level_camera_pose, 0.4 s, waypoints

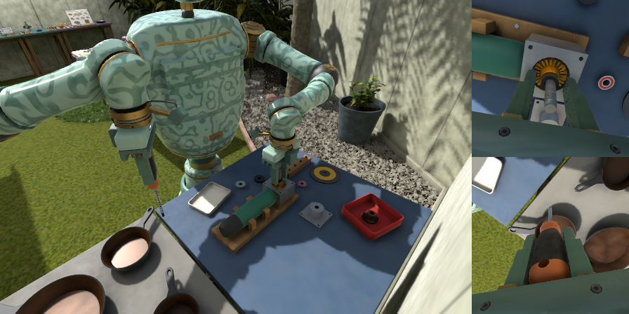R -195 315 392, -2 100 -1, 14 -1 -99, 30. L 108 493 570, 0 100 0, 74 0 68, 33. Base. Camera 585, -3 58 81, 100 5 0
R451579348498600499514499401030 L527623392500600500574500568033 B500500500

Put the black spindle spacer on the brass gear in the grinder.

R451579348498600499514499401000 L527618392500600500574500568033
